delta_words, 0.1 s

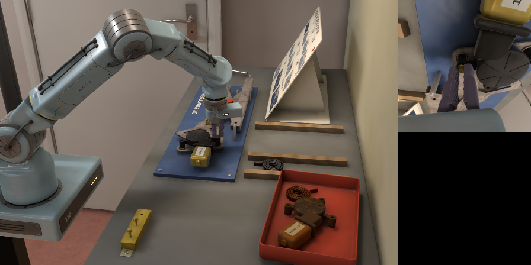R 25 673 1307, 0 100 0, -98 0 -20, 9. Base. Camera 727, -2 46 89, 100 4 0

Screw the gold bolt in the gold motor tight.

R right 1 down 1 away 2 cw 27 close 9
